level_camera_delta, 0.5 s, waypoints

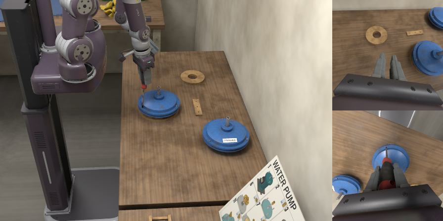R -68 890 1368, 9 100 4, -53 1 85, 33. L -36 912 1655, 69 70 -19, -26 1 -96, 17. Base. Camera 1080, 1 61 79, 100 -2 0

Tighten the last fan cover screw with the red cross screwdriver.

R503502495500542500469 L500500500 B500500500
